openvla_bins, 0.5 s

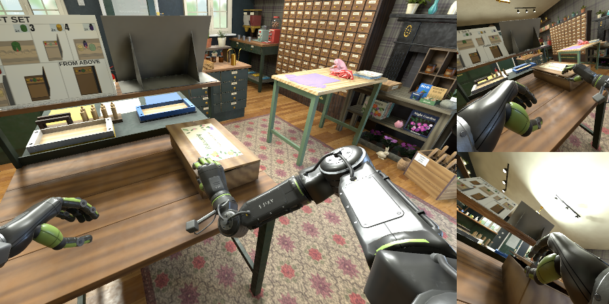R -101 67 689, -44 -10 89, -14 -97 -18, 18, tips 15 31 124, 21 63 125, 4 64 125, -12 63 121, -28 65 110. L -291 155 437, 39 47 79, 16 81 -57, 31, tips 15 -24 124, 21 -69 125, 4 -70 125, -12 -70 121, -27 -72 109. Base. Head -28 34. Camera 550, 1 -83 -56

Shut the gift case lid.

128 134 132 132 132 122 46 128 127 128 128 128 128 128 128 128 128 128 128 128 128 128 128 128 128 128 128 128 81 128 128 128 128 128 128 128 128 128 128 128 128 128 128 128 128 128 128 128 128
